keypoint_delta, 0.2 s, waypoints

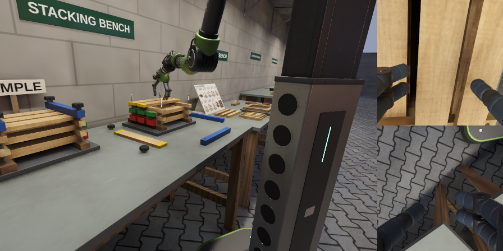R 644 96 1183, 0 100 0, -94 0 -35, 34, tips 0 -26 146, 12 25 147, -12 25 147. L -166 165 1206, -14 99 9, -81 -16 57, 69, tips 0 44 145, 12 -42 146, -12 -42 147. Base. Camera 354, 1 28 96, 100 -4 0

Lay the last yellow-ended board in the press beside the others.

R500500500504500502496500498t500500500i500500500m500500500 L491474471488503478514500505t500502500i500498500m500498500 B500500500
